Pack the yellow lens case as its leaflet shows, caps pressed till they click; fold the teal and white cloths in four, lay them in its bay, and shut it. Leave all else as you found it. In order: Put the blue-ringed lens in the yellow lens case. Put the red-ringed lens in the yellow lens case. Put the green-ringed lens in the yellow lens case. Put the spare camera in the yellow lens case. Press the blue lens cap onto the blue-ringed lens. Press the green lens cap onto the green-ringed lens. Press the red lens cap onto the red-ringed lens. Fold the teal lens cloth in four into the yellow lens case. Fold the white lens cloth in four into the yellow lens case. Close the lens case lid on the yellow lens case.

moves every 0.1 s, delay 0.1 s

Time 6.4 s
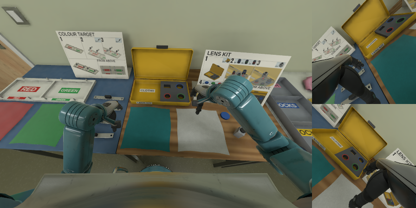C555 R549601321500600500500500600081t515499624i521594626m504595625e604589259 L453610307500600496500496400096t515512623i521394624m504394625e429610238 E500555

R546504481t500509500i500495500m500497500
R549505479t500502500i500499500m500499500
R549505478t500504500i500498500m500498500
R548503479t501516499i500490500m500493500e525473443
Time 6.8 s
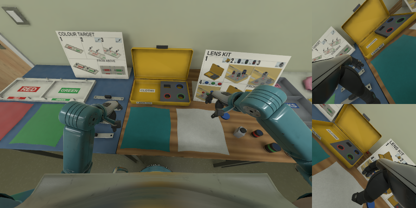C555 R569603313500600500500500600065t515508624i521587626m504589625e621577238 L453610307500600496500496400096t515512623i521394624m504394625e429610238 E500555

R548503479t499500500i500499500m500498500e508488442
R549505479t500495500m500499500e497497443
R550505479m500501500e492499448
R551504478t500497500
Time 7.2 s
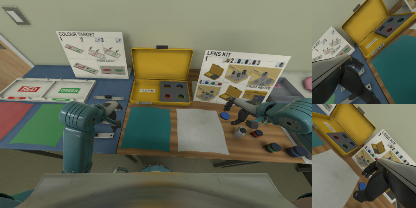C555 R589604304499600500499500600060t515510624i521585626m504585625e622574214 L453610307500600496500496400096t515512623i521394624m504394625e429610238 E500555

R551504478
R551504479
R550505479
R549505479
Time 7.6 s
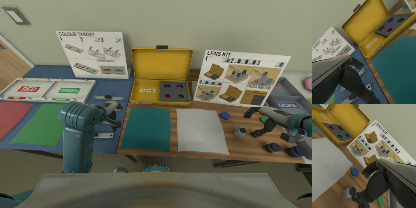C555 R611606295499600500500500600062t515508624i521585626m504585625e616574200 L453610307500600496500496400096t515512623i521394624m504394625e429610238 E500555

R549504479
R550504479
R550505478
R549505479
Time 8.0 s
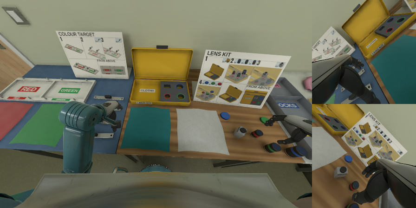C555 R632608286499600500500500600062t515508624i521585626m504585625e614572194 L453610307500600496500496400096t515512623i521394624m504394625e429610238 E500555

R549505479
R548506479
R545508481
R535514485
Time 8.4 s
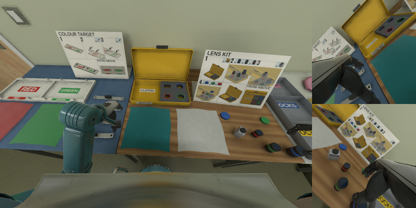C555 R652610277499600500500500600062t515508624i521585626m504585625e615571195 L453610307500600496500496400096t515512623i521394624m504394625e429610238 E500555

R523519490
R511516495
R504511499
hold
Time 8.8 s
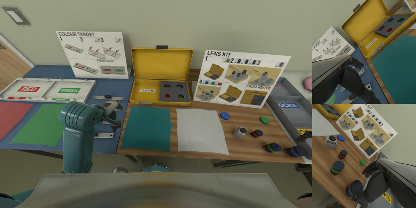C555 R661617273500600500500500600062t515508624i521585626m504585625e616572197 L453610307500600496500496400096t515512623i521394624m504394625e429610238 E500555

R499502500
R499501500
hold
hold
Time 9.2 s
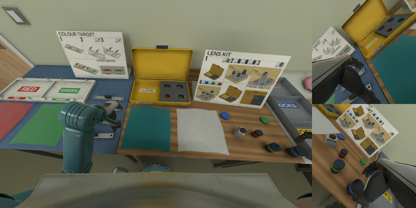C555 R661618273500600500500500600062t515508624i521585626m504585625e616572197 L453610307500600496500496400096t515512623i521394624m504394625e429610238 E500555

hold
R500503500
R500507500
R501512500
R501514499t500503500i500498500m500497500
